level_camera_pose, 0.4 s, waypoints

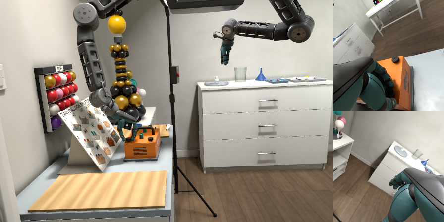R 341 82 1591, 0 100 0, 7 0 100, 96, tips 15 -12 123, 21 106 124, 4 106 125, -13 107 122. L -192 369 1137, 0 100 -1, -89 -1 -46, 23, tips 14 -26 124, 24 -63 126, 6 -65 126, -10 -43 56. Base. Camera 476, -1 22 98, 100 6 0
R585520648500600500507500600096t500500500i500500500m500500500r500500500 L452592534500600499411499454023t500500500i500500500m500500500r500500500 B500500500

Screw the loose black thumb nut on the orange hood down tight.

R585521648500600500506500600096 L452592535500600499411499454031t500503500i500493500m500494499r500502509 B501500500
